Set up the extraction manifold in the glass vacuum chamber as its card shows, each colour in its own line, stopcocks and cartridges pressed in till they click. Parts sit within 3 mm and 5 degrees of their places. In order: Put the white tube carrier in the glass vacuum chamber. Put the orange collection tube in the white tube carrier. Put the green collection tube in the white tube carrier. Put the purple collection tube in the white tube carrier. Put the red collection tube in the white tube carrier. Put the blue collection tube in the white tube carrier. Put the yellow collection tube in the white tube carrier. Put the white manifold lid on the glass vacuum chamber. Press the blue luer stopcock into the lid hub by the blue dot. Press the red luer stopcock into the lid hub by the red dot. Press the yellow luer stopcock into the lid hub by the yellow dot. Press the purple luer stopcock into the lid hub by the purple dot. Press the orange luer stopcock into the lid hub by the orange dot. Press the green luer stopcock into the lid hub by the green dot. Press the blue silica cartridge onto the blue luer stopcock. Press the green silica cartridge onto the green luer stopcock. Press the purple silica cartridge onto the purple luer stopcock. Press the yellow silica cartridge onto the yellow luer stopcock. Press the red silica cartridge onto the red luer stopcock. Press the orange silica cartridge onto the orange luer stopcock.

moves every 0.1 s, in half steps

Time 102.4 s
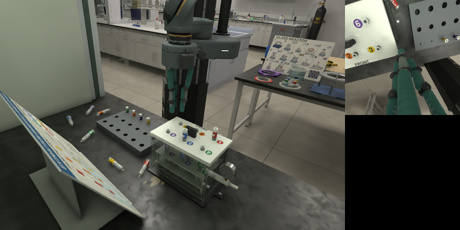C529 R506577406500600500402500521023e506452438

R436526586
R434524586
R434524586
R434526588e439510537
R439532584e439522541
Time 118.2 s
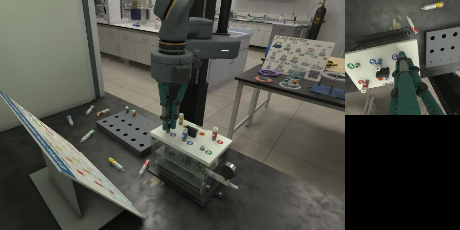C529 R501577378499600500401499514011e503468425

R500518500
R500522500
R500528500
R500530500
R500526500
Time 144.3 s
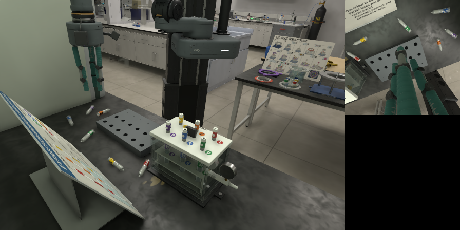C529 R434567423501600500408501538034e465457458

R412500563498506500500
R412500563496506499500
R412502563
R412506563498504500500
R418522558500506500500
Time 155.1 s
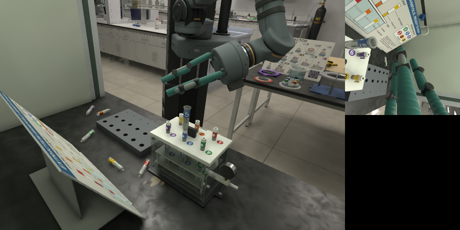C529 R499551383410541485473422444034e548471423

R404500550506500471500
R406502548508500471500
R406500546508502469500
R406500546508502469500
R406500548506500471500
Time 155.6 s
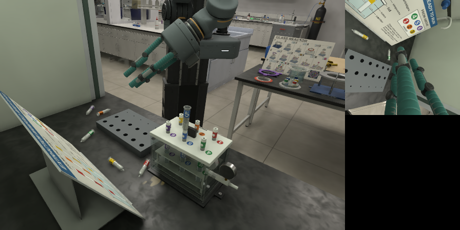C529 R476551395424563488455434440034e519454438

R406500548506500471500
R408500548506500471500
R408500548506500471500
R408502546506500469500
R408508546506500469500
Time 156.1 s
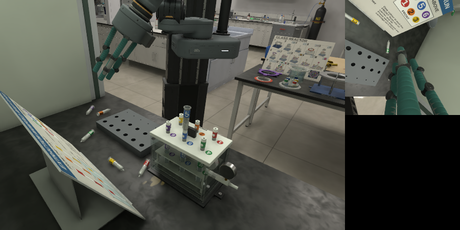C529 R448551409447584493438455436034e495447455

R410520545508498469500
R419540542507498467500
R430562536505498467500
R447582528506498469500
R464594519504498473500
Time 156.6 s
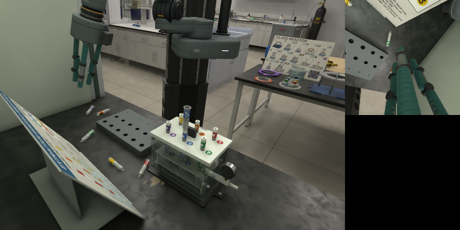C529 R428562419471596498429477434034e472454456

R483602510505498477500
R497606505503498481500
R504608501502498484500
R504608501502498484500
R506606501504500483500
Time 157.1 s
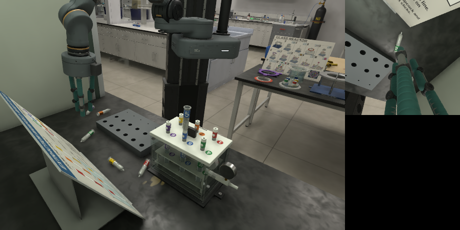C529 R425590421491600502426495432034e456474448

R506598499502500486500
R506574499501498490500
R506546499
R504522499
hold
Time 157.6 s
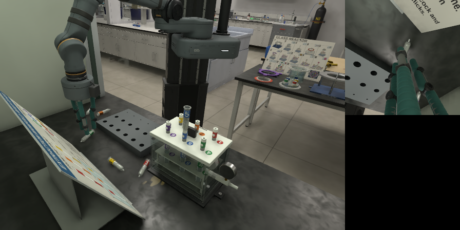C529 R425610421501600504427503432034e450489444

R502500500500500500500
hold
hold
R502514500500502500500
R502528502
R500534502
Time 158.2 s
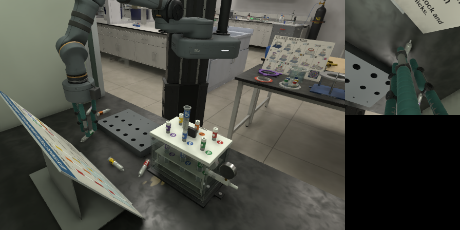C529 R426612421501600504426503433033e449491443

R500532502
R500520500
hold
hold
R500500502500500500466
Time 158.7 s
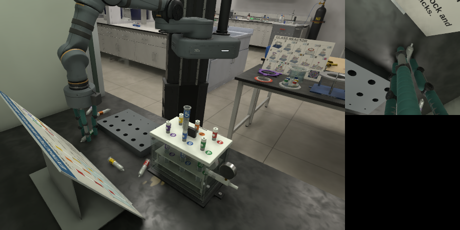C529 R426618421501600504426503433034e449495443

hold
hold
hold
hold
hold
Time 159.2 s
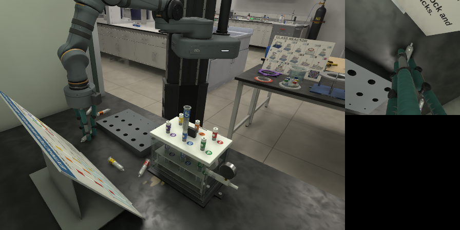C529 R426618422501600504426503433024e449495443

hold
hold
hold
hold
R500484498
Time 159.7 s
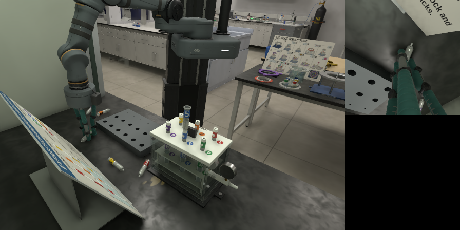C529 R426618422501600504426503433023e449495443

R500466498500500502500
R498438500505494505500e517454508
R498418502511488506500
R498400502514486510500
R500394500516484512500
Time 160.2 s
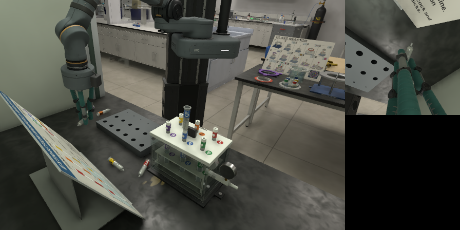C529 R425597422494599509432502427023e454481444

R500390500518484512500
R500388502518484512500
R502388502518482514500
R508390497520480513500
R517394490522478515500
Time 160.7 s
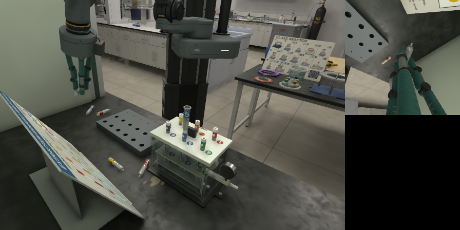C529 R426570422481596520443506418022e467464446

R526402482523478519500
R537416476525476521500
R547430473525474519500
R554444468525474519500
R559456463525476519500
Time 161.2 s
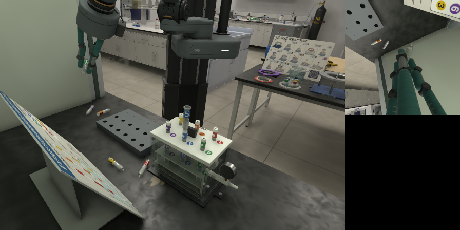C529 R438547415457584533463517408022e485457440

R565470460525476521500
R570480455523474521500
R576488453523474519500
R580492452523476519500
R580496452523476519500
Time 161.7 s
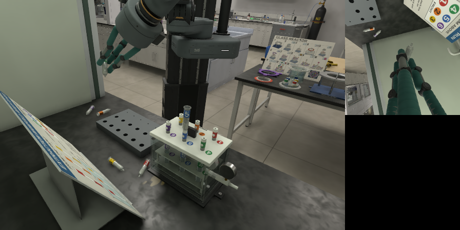C529 R455543404437569536479530407022e506460427

R580498450523474519500
R580500452523474519500
R580500452523474519500e583546458
R580498450521474519500
R578498450521476519500
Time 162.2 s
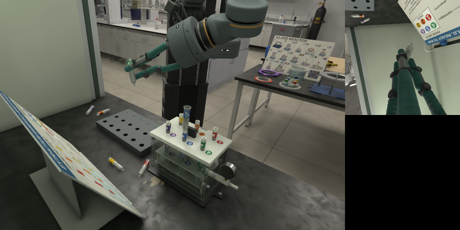C529 R477542390418549531494547412022e529471415

R580498450521476519500
R582498450523474519500
R580498450523474519500
R578498450521474519500
R579498448521474519500
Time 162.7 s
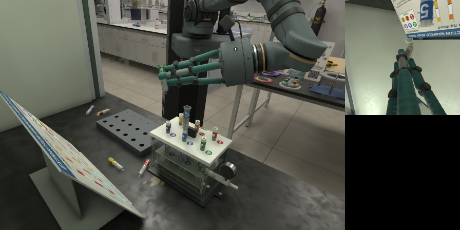C529 R501541376405526517504565424022e553485408

R581498448521472519500
R582500450523474519500
R580502450523474519500
R570518453521474517500
R557540461521472517500
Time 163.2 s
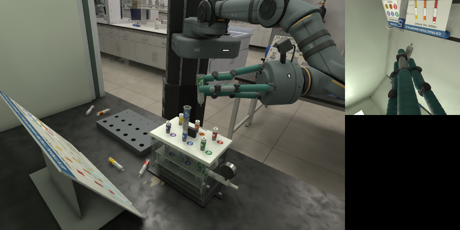C529 R522544363400508498508580441022e573502408

R534568473518476516500
R514586486516480514500
R501574494509488509500
R500548498504492501500
R500522500
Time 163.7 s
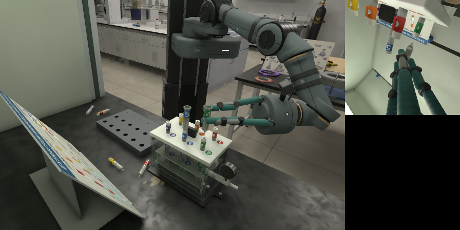C529 R525560360401500485507587450022e578521410

hold
hold
R498500498
hold
R500506498
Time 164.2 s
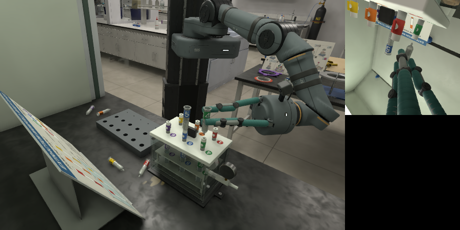C529 R525561360401500485508587450022e578521410

R500514498
R502518498500500502500
R500520498
R500522500
R498526500
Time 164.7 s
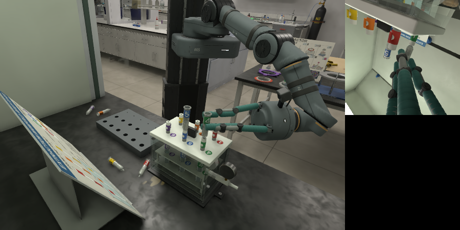C529 R525565360401499485506586450022e578528412

hold
hold
R498510498
R498504498
R498502498
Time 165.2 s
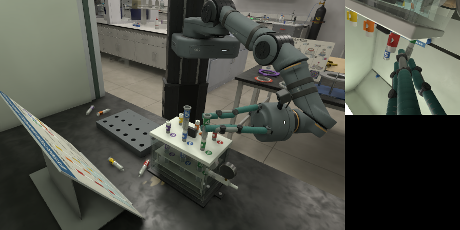C529 R525565360401499485507586450022e578529412

R498500498
hold
hold
hold
R498500500500500500511
hold
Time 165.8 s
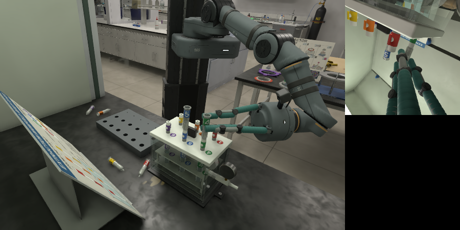C529 R525565360401500485507587451024e578527411

hold
hold
R502500500
hold
hold
